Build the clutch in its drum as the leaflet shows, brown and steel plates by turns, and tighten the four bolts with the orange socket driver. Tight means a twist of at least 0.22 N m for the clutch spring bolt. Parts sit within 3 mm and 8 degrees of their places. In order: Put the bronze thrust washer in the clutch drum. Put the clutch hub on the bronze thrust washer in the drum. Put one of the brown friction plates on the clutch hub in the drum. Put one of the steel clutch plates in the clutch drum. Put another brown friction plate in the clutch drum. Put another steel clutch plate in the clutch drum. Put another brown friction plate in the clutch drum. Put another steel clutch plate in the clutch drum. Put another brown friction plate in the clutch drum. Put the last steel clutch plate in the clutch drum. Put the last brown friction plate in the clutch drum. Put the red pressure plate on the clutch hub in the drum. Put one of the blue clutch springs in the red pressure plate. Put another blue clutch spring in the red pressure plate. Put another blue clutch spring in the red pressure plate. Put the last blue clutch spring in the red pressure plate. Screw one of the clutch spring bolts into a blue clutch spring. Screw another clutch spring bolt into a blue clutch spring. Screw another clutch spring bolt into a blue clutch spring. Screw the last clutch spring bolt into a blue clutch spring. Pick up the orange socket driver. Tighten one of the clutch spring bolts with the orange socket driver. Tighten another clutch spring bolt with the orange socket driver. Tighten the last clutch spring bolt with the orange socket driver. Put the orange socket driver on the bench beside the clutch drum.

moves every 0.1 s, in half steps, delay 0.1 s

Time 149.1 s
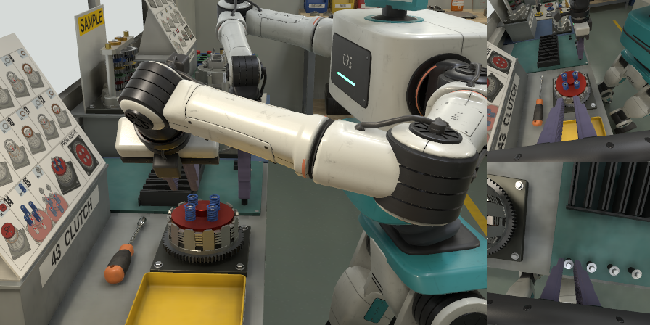C522 R500634531500600500504500600021e494549604 L477592453504571571600500495020e543556377

R500500500500500500486
hold
hold
hold
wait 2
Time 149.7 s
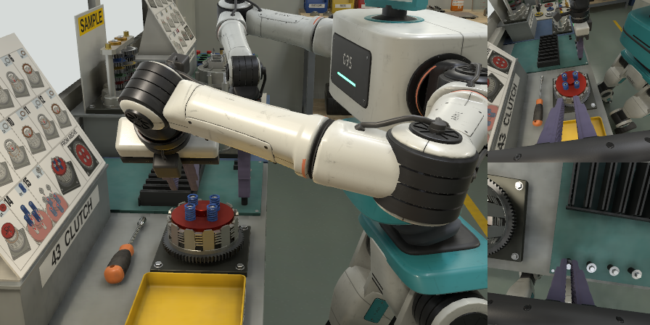C522 R500634531500600500504500600009e494549604 L477592453504571571600500495020e543556377

R500494500
R500474500500500500497
R497450497
R490436485500490500500
R475430471500480500500e496460477
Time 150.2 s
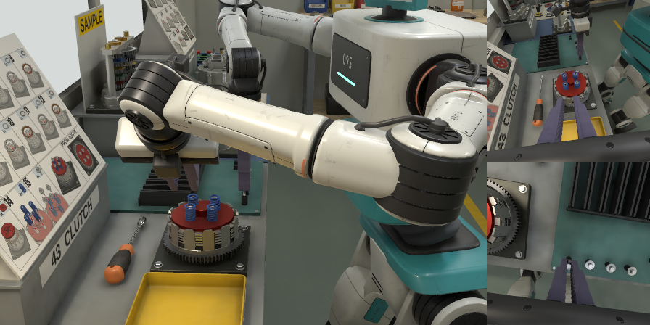C522 R500628531500600500504500600009e495547605 L477592453504571571600500495020e543556377

R466442461500472500500
R459458453500468500500
R458466452502466499500
R458468452500466500500
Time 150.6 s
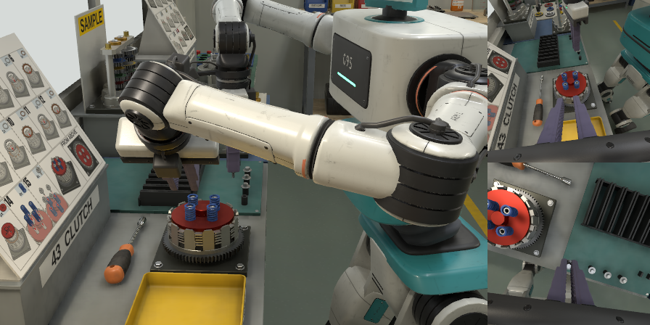C522 R493615523500600500485500599009e493540598 L477592453504571570600500495020e543556377

R458468452498466501500
R460468450500466500500
R464472446500466500500
R470478441498466501500
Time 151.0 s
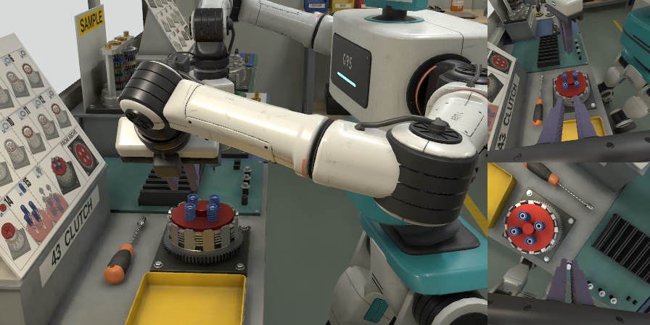C522 R484608512501600500459500591009e489539587 L477592453504571570600500495020e543556377

R476486433498466501500e490492437
R482494428500466503500
R487498424500466503500
R491502423498468501500
